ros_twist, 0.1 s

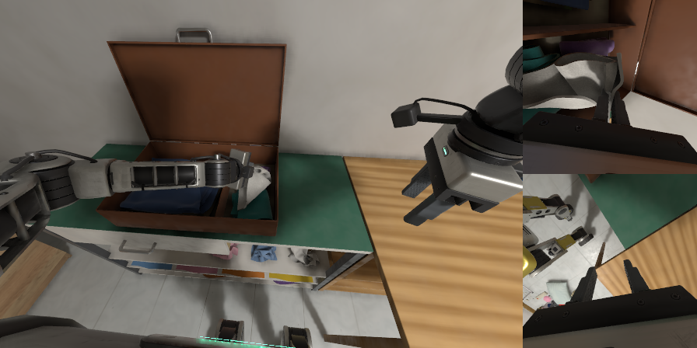R 300 -234 315, 0 0 -100, 93 -36 0, 49. L 541 85 133, 74 -23 -63, 60 -19 78, 7. Base. Head 5 48. Camera 119 7 567, 67 6 -74, 9 -100 0

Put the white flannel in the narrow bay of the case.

right_twist: {linear: {x: 0.000, y: 0.000, z: 0.000}, angular: {x: 0.00, y: 0.00, z: 0.00}}
right_gripper: {position: 0.049}
left_twist: {linear: {x: -0.059, y: -0.003, z: -0.018}, angular: {x: 0.03, y: 0.09, z: 0.20}}
left_gripper: {position: 0.005}
cmd_vel: {linear: {x: 0.000, y: 0.000}, angular: {z: 0.00}}
head: {pan: 0.00, tilt: 0.00}
